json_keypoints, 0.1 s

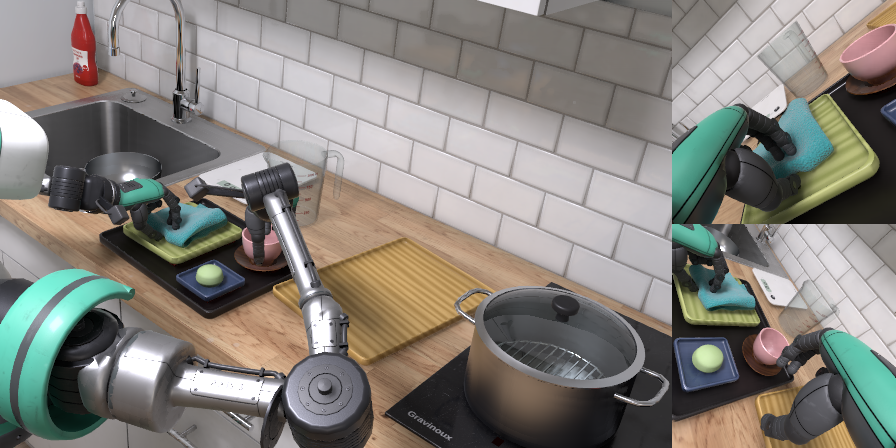R 475 -220 133, 18 9 -98, 87 45 20, 55, tips 15 12 124, 24 81 125, 6 82 125, -10 40 66, -21 39 60. L 555 26 42, 42 -13 -90, -86 26 -44, 21, tips 14 -29 124, 24 -63 126, 6 -66 125, -10 -40 62, -21 -39 57. Base. Camera -484 -757 779, 81 34 -48, 43 -90 8
{"right": {"points": [453.4, -231.0, 250.6, 442.6, -237.3, 125.5, 507.5, -203.3, 140.6], "thumb": [14.6, 11.7, 124.5], "index": [24.0, 81.3, 125.4], "middle": [6.2, 81.7, 125.3], "ring": [-9.7, 40.4, 66.2], "little": [-21.1, 39.1, 59.6]}, "left": {"points": [505.0, 41.2, 150.3, 537.2, 31.2, 33.3, 572.7, 20.5, 51.2], "thumb": [14.4, -28.6, 124.1], "index": [24.2, -63.5, 125.6], "middle": [6.0, -66.1, 125.1], "ring": [-9.7, -40.5, 62.0], "little": [-21.3, -39.5, 56.6]}, "base": [0.0, 0.0, 0.000]}

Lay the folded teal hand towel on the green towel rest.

{"right": {"points": [453.5, -231.1, 250.7, 442.8, -237.4, 125.6, 507.7, -203.4, 140.8], "thumb": [14.6, 11.8, 124.5], "index": [24.0, 81.5, 125.4], "middle": [6.1, 81.6, 125.2], "ring": [-9.8, 40.4, 66.2], "little": [-20.8, 39.0, 59.7]}, "left": {"points": [505.7, 40.9, 150.5, 531.4, 32.9, 30.3, 579.7, 18.4, 54.6], "thumb": [15.4, -22.6, 124.1], "index": [23.2, -75.5, 123.6], "middle": [6.0, -71.1, 125.1], "ring": [-9.7, -40.5, 64.0], "little": [-21.3, -39.5, 58.6]}}
